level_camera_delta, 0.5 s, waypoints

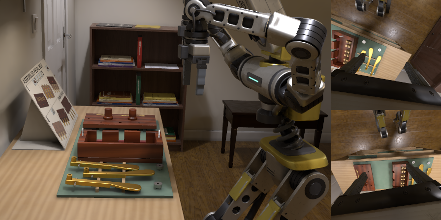R 100 260 1576, 0 100 0, 24 0 -97, 110. L 90 274 1182, 0 100 0, 25 0 -97, 110. Base. Camera 614, 1 28 96, 100 -5 0

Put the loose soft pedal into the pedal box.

R500500499500500500500 L500500500500500500500 B589508605
